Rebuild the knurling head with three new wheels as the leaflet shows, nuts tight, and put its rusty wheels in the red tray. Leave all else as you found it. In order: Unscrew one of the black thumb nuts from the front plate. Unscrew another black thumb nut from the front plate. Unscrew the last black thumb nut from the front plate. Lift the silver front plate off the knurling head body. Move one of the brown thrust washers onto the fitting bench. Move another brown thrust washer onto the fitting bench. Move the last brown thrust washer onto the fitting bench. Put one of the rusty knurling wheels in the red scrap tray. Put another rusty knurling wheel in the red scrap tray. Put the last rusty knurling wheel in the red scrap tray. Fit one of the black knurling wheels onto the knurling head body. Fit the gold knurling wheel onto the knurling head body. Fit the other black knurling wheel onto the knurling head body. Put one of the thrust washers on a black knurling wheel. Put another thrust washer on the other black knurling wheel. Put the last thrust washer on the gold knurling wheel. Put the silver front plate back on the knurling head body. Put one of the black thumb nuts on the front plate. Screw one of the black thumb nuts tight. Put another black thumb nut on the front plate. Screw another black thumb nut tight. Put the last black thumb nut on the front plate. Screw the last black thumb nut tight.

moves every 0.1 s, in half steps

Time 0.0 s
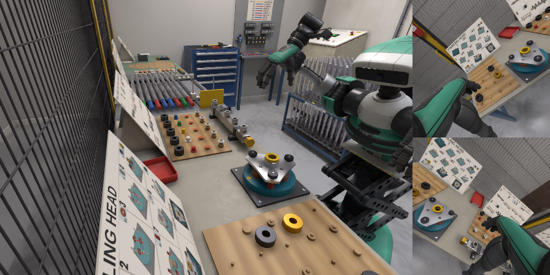C529 R564556446500600500405500468096t515488623i521606624m504606625r487607622l472604602e604549527 L614570347500600500594500533096t515512623i521394624m504394625r487393622l472396602e701574335

hold
R502490502 L502492502
R506474502500500502500e500488496 L504474502500500502500e490492500
R508454502e504472496 L506454502498500502500e488480503
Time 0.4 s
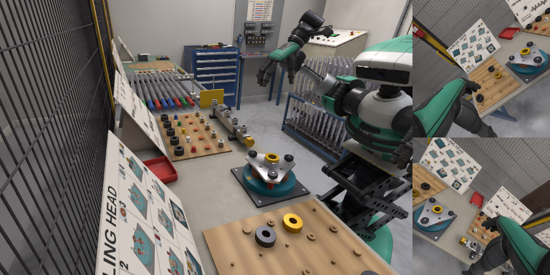C529 R565553446499600500405499468096t515488623i521606624m504606625r487607622l472604602e604549527 L614567347500600501594500533096t515512623i521394624m504394625r487393622l472396602e700574335

R508438502498500502500e508456494 L506440502e486466505
R504440502e512452491 L506438502e482462507
R500450500e510456494 L500448500500500500500e484466507
R496458500e510458494 L496454498e484468509
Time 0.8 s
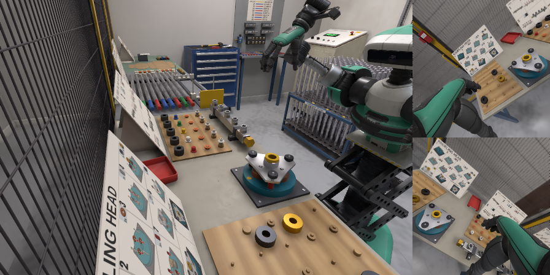C529 R566541447499600499405498468096t515488623i521606624m504606625r487607622l472604602e607539525 L615555347499600500594501533096t515512623i521394624m504394625r487393622l472396602e697566337

R496460498e510458496 L496460500e488468509
R496464498e510460496 L498462500e488472509
R496476498500500498500e506468498 L498474498e490480508
R496494498e502484500 L496492498500500498500e490496506
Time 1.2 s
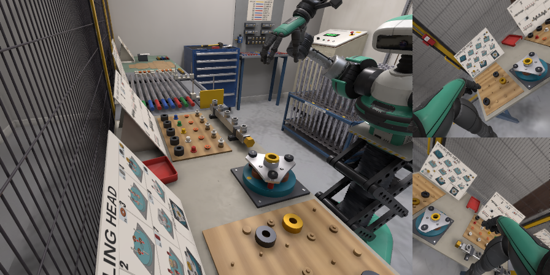C529 R565534446499600499405499468096t515488623i521606624m504606625r487607622l472604602e608532524 L615549347500600500594500533096t515512623i521394624m504394625r487393622l472396602e695561338

Le490504504
R496508500502500500500 L496506500
hold
hold
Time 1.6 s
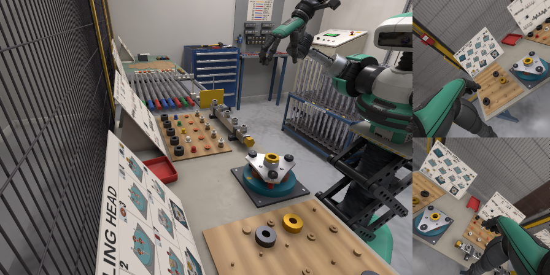C529 R564536446500600500405500468096t515488623i521606624m504606625r487607622l472604602e608531525 L614550346501600500594499533096t515512623i521394624m504394625r487393622l472396602e694562339

hold
B501500500
B504499500
B509499500
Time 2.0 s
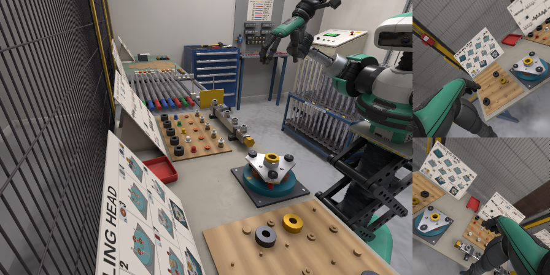C529 R564535446499600500405499468096t515488623i521606624m504606625r487607622l472604602e608531524 L613549346500600500594500533096t515512623i521394624m504394625r487393622l472396602e693562339

B515498500
B520498500
B525497500
B528497500
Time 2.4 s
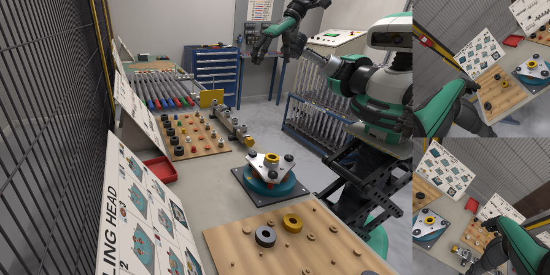C529 R555535444499600500405499468096t515488623i521606624m504606625r487607622l472604602e600531523 L605550345500600500594500533096t515512623i521394624m504394625r487393622l472396602e686562337

B532496501
B535496501
B539496501
B541496500
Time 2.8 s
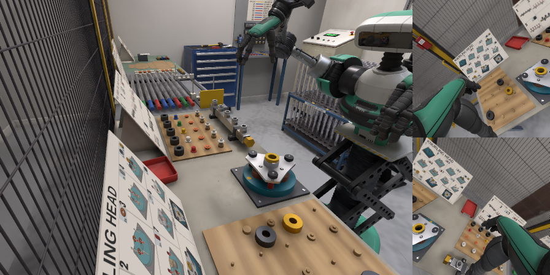C529 R541535441499600500405499467096t515488623i521606624m504606625r487607622l472604602e587531520 L591549341500600500594500533096t515512623i521394624m504394625r487393622l472396602e673562334

B542495500
B542495500
B542495501
B541495500
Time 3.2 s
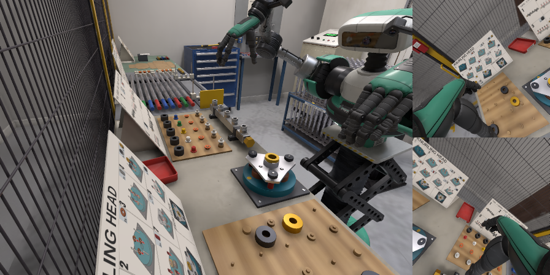C529 R524535437499600500405499467096t515488623i521606624m504606625r487607622l472604602e570531516 L574550337500600500594500533096t515512623i521394624m504394625r487393622l472396602e656562330

B540495500
B538496500
B536496501
B532496500
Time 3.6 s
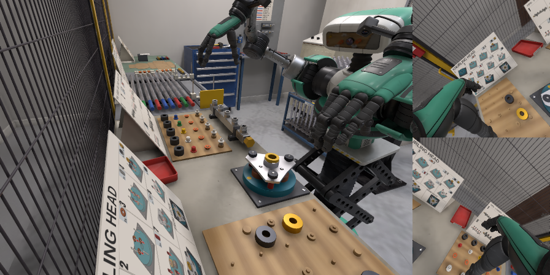C529 R511535434500600500405500467096t515488623i521606624m504606625r487607622l472604602e555531512 L561550334501600500594499533096t515512623i521394624m504394625r487393622l472396602e641562327

B528497500
B523498500
B519498501
B514498500
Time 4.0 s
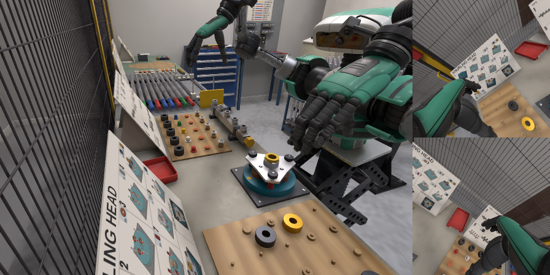C529 R501535431499600500406500467096t515488623i521606624m504606625r487607622l472604602e545531510 L551550332501600500594499533096t515512623i521394624m504394625r487393622l472396602e631562325

B509499500
hold
hold
hold
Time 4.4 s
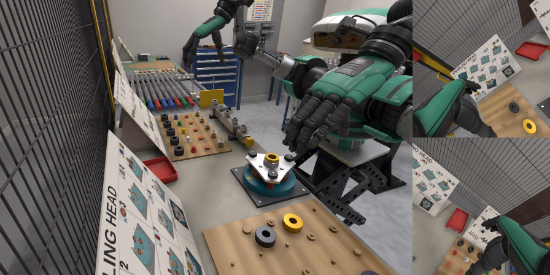C529 R499535431499600500406499467096t515488623i521606624m504606625r487607622l472604602e543531510 L549550332500600500594500533096t515512623i521394624m504394625r487393622l472396602e629562324

hold
hold
hold
Rm500498500
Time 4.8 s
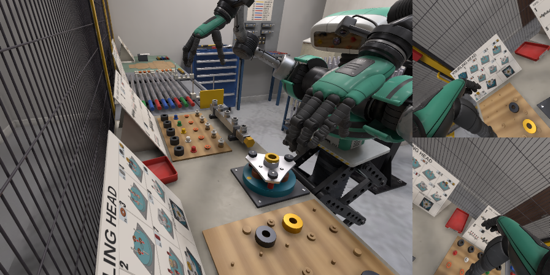C529 R499535431499600500406499467096t515488623i521606624m504606625r487607622l472604602e543531510 L549550332500600500594500533096t515512623i521394624m504394625r487393622l472396602e629562324

Ri498500500m500481499r500489501l500498501
Ri496500500m500456485r500458494l502476507
Ri495500500m502446462r502437467l506446496
Rm502461457r503451448l507440468
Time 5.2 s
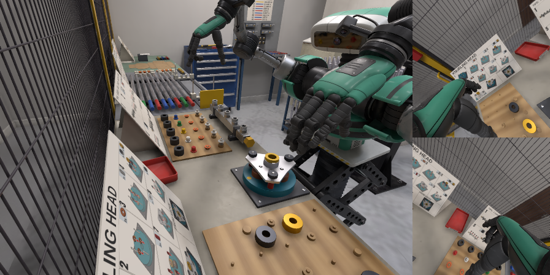C529 R499535431499600500406499467076t515488623i517605624m505552598r489549601l476561605e543531510 L550550332500600500594500533096t515512623i521394624m504394625r487393622l472396602e629562324

Ri498500500m502484470l505463455
Rl501490466
Rm500499494
Rm500500496r500500498l500502495
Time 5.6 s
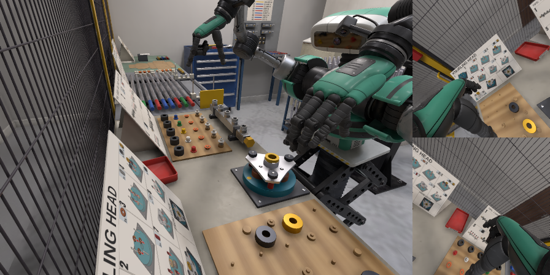C529 R499535431499600500406499467072t515488623i515605624m506544576r490539570l478538562e543531510 L550550332500600500594500533096t515512623i521394624m504394625r487393622l472396602e629562324

Rm500500497r500501496l501501497 Lm500502500
Li498500500m500519499r500511501l500502501
Rr500500498l500500499 Li496500500m500544485r500542494l502524507
Rr500500499 Li495500500m501554462r502563467l506554496
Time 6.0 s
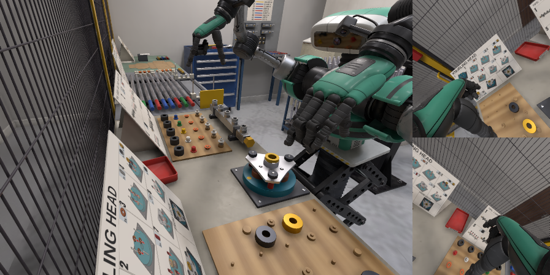C529 R499535431499600500406499467072t515488623i515606624m506544574r490540567l479539560e543531510 L550550332500600500594500533085t515512623i518395624m504429616r487425619l473412608e629562324

Lm502539457r503549448l507560468
Li498500500m502516470l505537455
Lm501504488l501510466
Lm500501494l500500486
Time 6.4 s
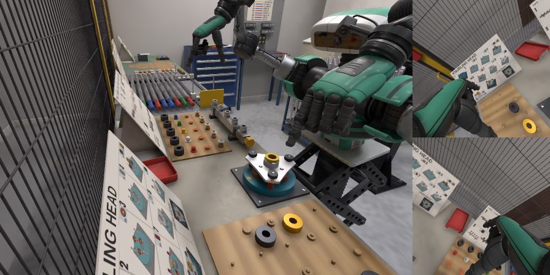C529 R499535431499600500406499467072t515488623i515606624m506544574r490540566l479539560e543531510 L550550332500600500594500533072t515512623i515395624m506456578r490460571l479462564e629562324

Li500501500m500500496r500500495l500499494
Rt500506502i500495502 L508508500500504500500t500494502i500506502
Rt500511502i500489502 L518524497500512500500t500489501i500511501
Rt500511501i500489501 L528540495500522500500t500489501i500515498
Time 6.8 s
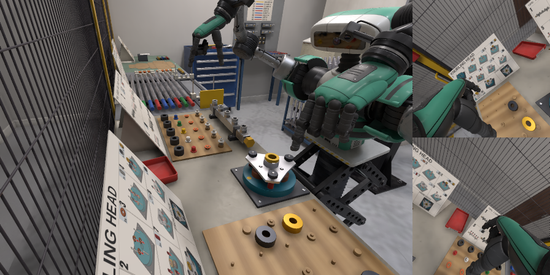C529 R499535431499600500406499467059t515496625i515597626m506544574r490540566l479539560e543531510 L552553331500600500596500528058t515504625i515405626m506456575r490460566l479461560e632563324

Rt500511500i500488500 L534548494500532500500t500490499i500511495
Rt500509499i500490499 L534550494500536500500t500491495i500510488
Rt500510500i500489500 L532548495502538500500t500489489i501511485
Rt500511500i500488500 L530544495502540498500t500488484i501511488
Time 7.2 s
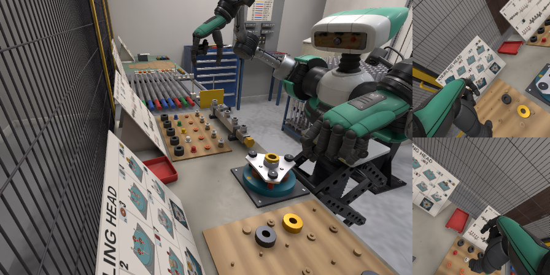C529 R500535431499600500406499467040t515508625i515583625m506544574r490540566l479539560e543531510 L558563330500600500600500504036t516490617i516422610m506456575r490460566l479461560e647565323

Rt500510500i500495500 L530542495500540498500t500491487i500503494
Rt500503500i500496500 L528540495500538500500t500496493i500502499
Rt500502500 L528540495502538500500t500497497i500502500
Rt500498500i499500500 L528540495502538500500i500501500
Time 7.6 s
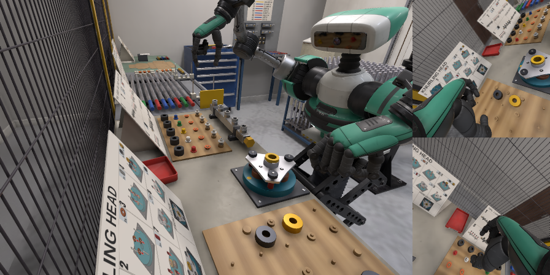C529 R500535431499600500406499467031t515515625i515577625m506544574r490540566l479539560e543531510 L564571329500600500597500477026t516482606i516426608m506456575r490460566l479461560e660561324

Rt500510499i500489499m500500499r500500498l500500499 L528540495502538500500t501494499i501504499m500500498r500499499l500499499
Rt500502500i500499500m500499500r500500499l501500500 L530542495502538500500t500498500i500501500m500500499r500499500l500499500
Rt500510499i501492499m500500499l500500499 L530544495502538500500t500497500i500504499r500500499l500500499
Rt500498500i500504500m500500501r500500501l500500501 L532548495500538500500t500501500i500499500m500500501r500500501l500500501
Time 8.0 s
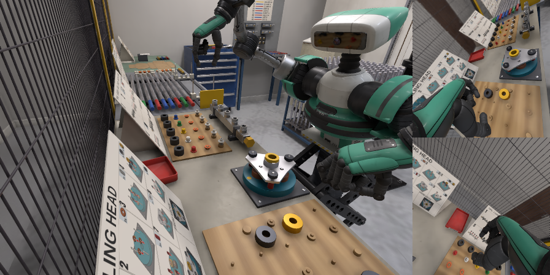C529 R499535431499600500406499467023t515520624i516572625m506543574r490540565l479539559e543531510 L569578328500600501589500455022t516479606i517428607m506456574r490460566l478461559e668555326

L534550494500538500500
L532546495500530500500
L526536495500522500500
Rt500499500 L518522497500512500500
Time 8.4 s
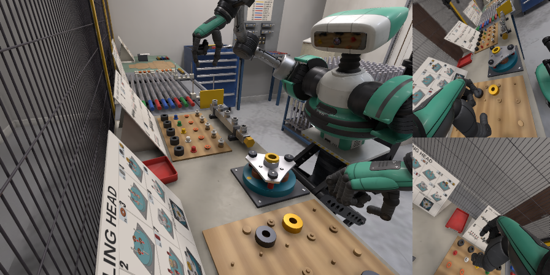C529 R500535431499600500406499467026t515518624i515576625m506543575r490540566l479539560e543531510 L575588326500600500577500436023t516480606i517427607m506456574r490460567l478461560e672552328

Rl500500499
hold
hold
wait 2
R502500498
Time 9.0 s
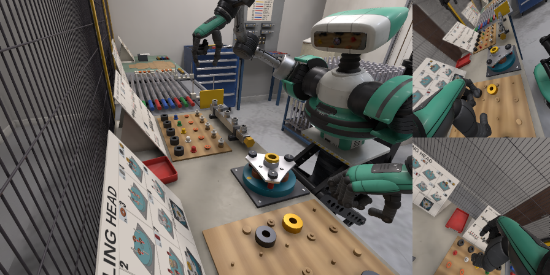C529 R499535431499600500406499467027t515518624i515576625m506543575r490540566l478539559e543531510 L576589326500600500576500435023t516480606i517427607m506456574r490460567l478461560e672551329

R504502494498500498500
R509506484494500494500
R517510473490502490500e500500496
R524516461485502489500e502494494
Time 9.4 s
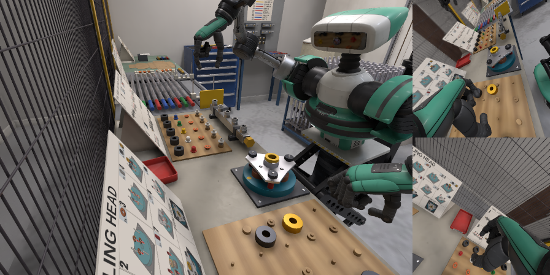C529 R502537427504600495405502468027t515518624i515576625m506543575r490540566l478539559e543531509 L576589326500600500576500435023t516480606i517427607m506456574r490460567l478461560e672551329

R532520450481504483500e502494492
R541526440479506477500e501496488
R549528432475508471500e501494486
R557532425472510465500e501494484
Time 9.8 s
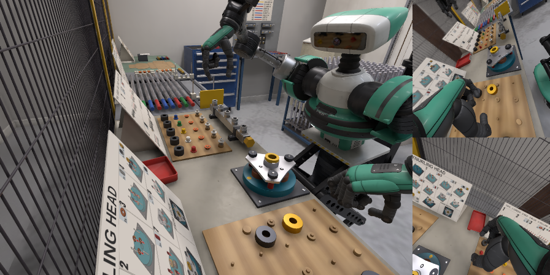C529 R511542414519596479405513471027t515518624i515576625m506543575r490540566l478539559e543530506 L576589326500600500576500435023t516480606i517427607m506456574r490460567l478461560e672552329

R564530421470514457500e501494482
R574532418472520451500e503492480
R580532418471526443500e503492480
R584532418473532435500e501496476
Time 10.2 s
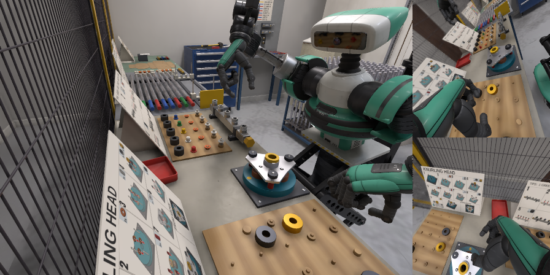C529 R524547398542581460409536478027t515518624i515576625m506543575r490540566l478539559e544528502 L576589326500600500576500435023t516480606i517427607m506456574r490460567l478461560e672552329

R586530418474538425500e501498476 L500500500
R584528420480544419500e505494478
R579524424484552411500e505492476
R571520427490558404500e505494474
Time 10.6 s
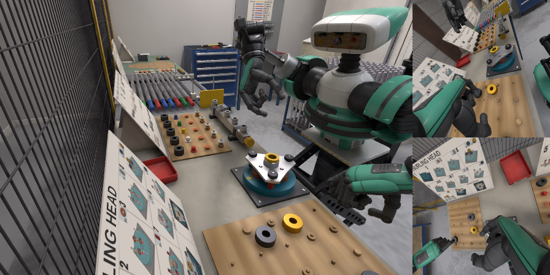C529 R544552379561538430443582495027t515518624i515576625m506543575r490540566l478539559e544527497 L576589326500600500576500435023t516480606i517427607m506456574r490460567l478461560e672552329

R559518427493564398500e507492474
R545514428499570392500e505498472
R529506427501576388500e507496472
R515498427500582382500e507496470
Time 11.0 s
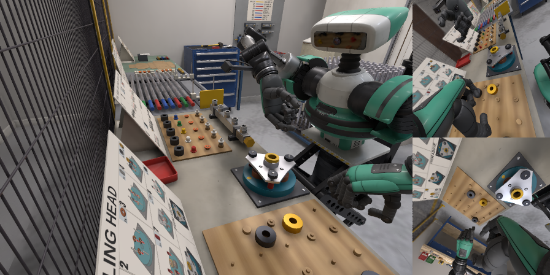C529 R551553363532499405515599504027t515518624i515576625m506543575r490540566l478539559e546526491 L576589326500600500576500435023t516480606i517427607m506456574r490460567l478461560e672552329

R499488428498586378500e507498470
R485478431496588372500e509496470
R471474435492588370500e508500468
R461468444486586371500e509500470
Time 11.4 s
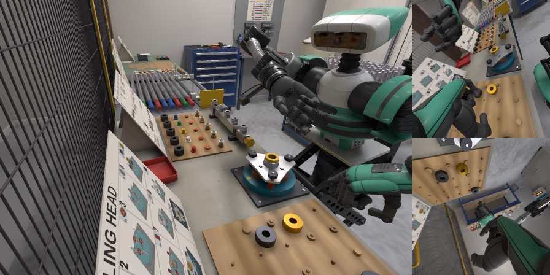C529 R544548349467496406580552470027t515518624i515576625m506543575r490540566l478539559e548525485 L576589326500600500576500435023t516480606i517427607m506456574r490460567l478461560e672552329

R456474456482584375500
R455484472480582379500
R459498484481578383500e505508472
R464512496481576387500e507506472
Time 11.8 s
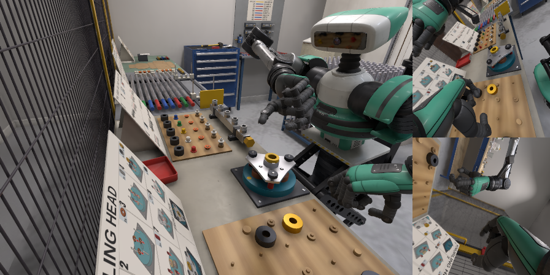C529 R535548345433526431569487428027t515518624i515576625m506543575r490540566l478539559e549526478 L576589326500600500576500435023t516480606i517427607m506456574r490460567l478461560e672552329

R472522505481576393500e509504474
R481540517483576397500e507508474
R489550527486576405500e509506474
R500554534488574412500e509506474
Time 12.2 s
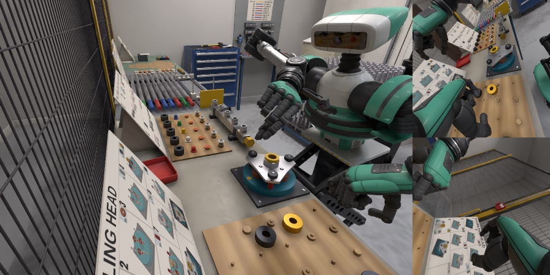C529 R531556348438568460501450414027t515518624i515576625m506543575r490540566l478539559e551527473 L576589326500600500576500435023t516480606i517427607m506456574r490460567l478461560e672551329

R510558540492574420500e511504475
R520556543495572428500e511504475
R528554547499568438500e513502473
R532550551501564446500e511502477
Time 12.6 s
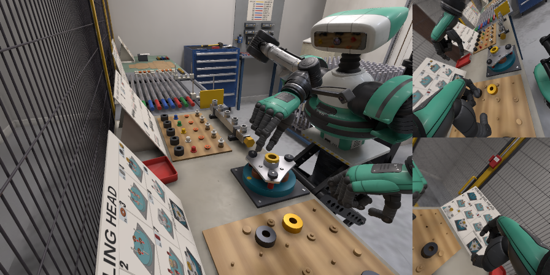C529 R536570359469593481433464435027t515518624i515576625m506543575r490540566l478539559e552528469 L576589326500600500576500435023t516480606i517427607m506456574r490460567l478461560e672552329

R534544550504560454500e511500481
R536538548506556462500
R536530546509550470500
R532526545509544474500
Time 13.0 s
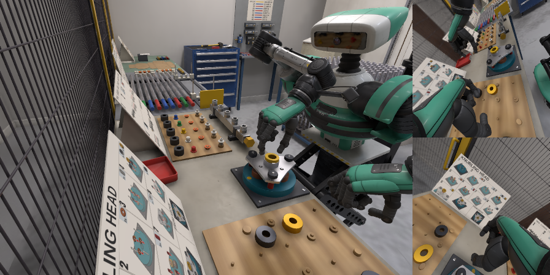C529 R544578369488599492407486465027t515518624i515576625m506543575r490540566l478539559e554528466 L576589326500600500576500435023t516480606i517427607m506456574r490460567l478461560e672552329

R530520539509538480500
R526514533509530484500
R521508525507524488500
R515506519506516492500
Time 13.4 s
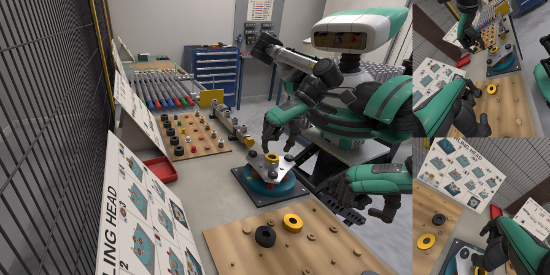C529 R549581375498600498401498484027t515518624i515576625m506543575r490540566l478539559e555529464 L576589326500600500576500435023t516480606i517427607m506456574r490460567l478461560e672552329

R511504512504510496500
hold
R502498502502502500500
hold
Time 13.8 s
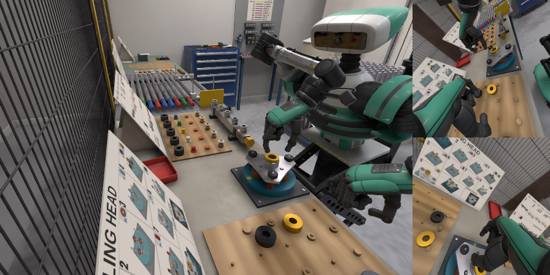C529 R550582376499600500401499487027t515518624i515576625m506543575r490540566l478539559e555529463 L576589326500600500576500435023t516480606i517427607m506456574r490460567l478461560e672552329

hold
hold
R500520500
R500540500e484534497
R500560502e474558493
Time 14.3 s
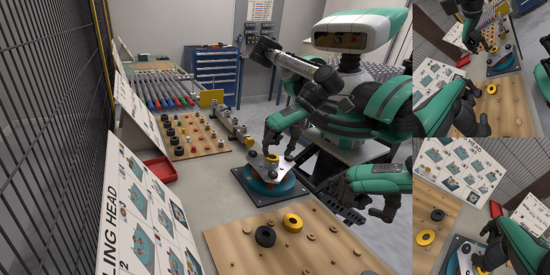C529 R550587376499600500401499487027t515518624i515576625m506543575r490540566l478539559e554532462 L576589326500600500576500435023t516480606i517427607m506456574r490460567l478461560e672552329

R500566502e474560495
R500556500e482554495
R502544500e486550495
R500520500
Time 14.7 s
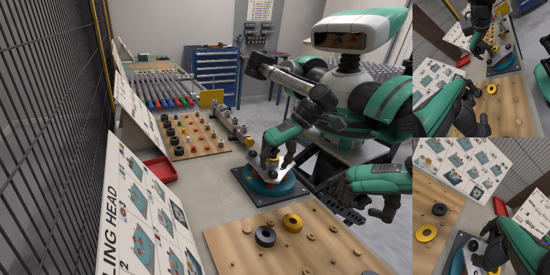C529 R550597376499600500401499487027t515518624i515576625m506543575r490540566l478539559e550543461 L576589326500600500576500435023t516480606i517427607m506456574r490460567l478461560e672552329

hold
hold
hold
hold
R502510498
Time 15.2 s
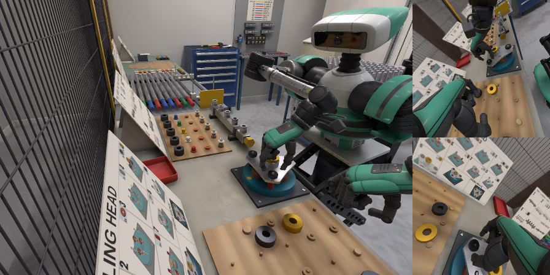C529 R550598376499600500401499487027t515518624i515576625m506543575r490540566l478539559e549544461 L576589326500600500576500435023t516480606i517427607m506456574r490460567l478461560e672551329

R504520496
R504526496
R504522500e496524496
R512514505e492528502
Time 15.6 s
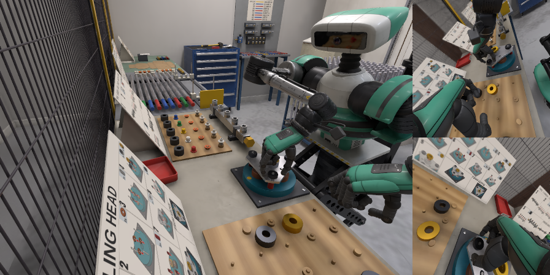C529 R551602376499600500401499487027t515518624i515576625m506543575r490540566l478539559e549547460 L576589326500600500576500435023t516480606i517427607m506456574r490460567l478461560e672551329

R523506511e496520498
R524498507e500508498
R522498499e506500492
R518500489i500496500e509498488
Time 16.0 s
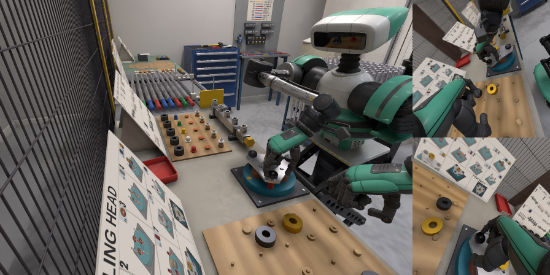C529 R554603377499600500401499488031t515518624i514583625m506543575r490540566l478539559e549550460 L576589326500600500576500435023t516480606i517427607m506456574r490460567l478461560e672552329

R517500481i500493500e513498483
R521500479500498500500i501490500e513506481
R525498485i502488500e513504481
R526500493i502486499e509500488
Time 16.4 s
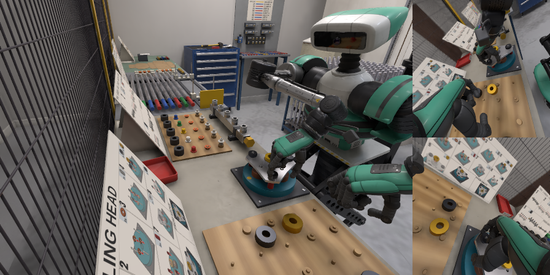C529 R557603373499600500401499487031t515517624i516584626m506543575r490540566l478539559e551550456 L576589326500600500576500435023t516480606i517427607m506456574r490460567l478461560e672551329

R524500503i501484499
R521500511i500486498
R515498517i499492499
R507498522
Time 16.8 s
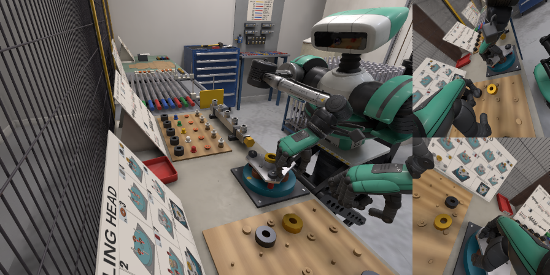C529 R561603375499600500401499487023t515517624i516568624m506543575r490540566l478539559e552550456 L576589326500600500576500435023t516480606i517427607m506456574r490460567l478461560e672552329

R503500522i499505501
R499500522i499508501
R493500524i499510501
R483500521i499510501
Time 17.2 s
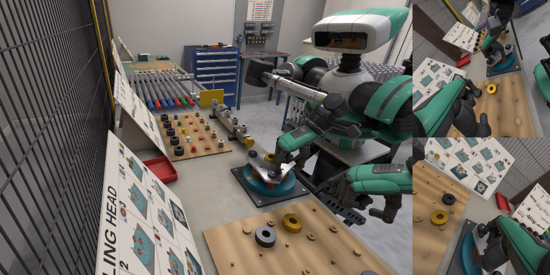C529 R561602379499600500401499486024t515518624i516570625m506543575r490540566l478539559e549550459 L576589326500600500576500435023t516480606i517427607m506456574r490460567l478461560e672552329

R477502517i499510501
R470502507i498511501
R470502499i498513501
R473502489i499513500
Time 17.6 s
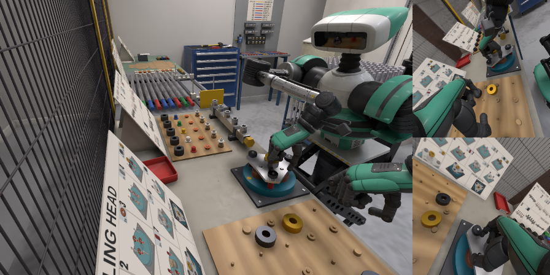C529 R556602381499600500401499487028t515518624i514577626m506543575r490540566l478539559e547550462 L576589327500600500576500435023t516480606i517427607m506456574r490460567l478461560e672552329

R481502483i500510500
R493500476
R503498476i501497500
R511498475i501493500
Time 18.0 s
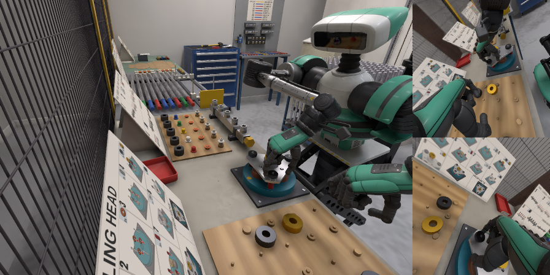C529 R554603377499600500401499487032t515517624i514585625m506543575r490540566l478539559e549550460 L576589326500600500576500435023t516480606i517427607m506456574r490460567l478461560e672552329

R513498477i502490500
R517500481i501489500
R521500485i502487500
R526500493i501486499
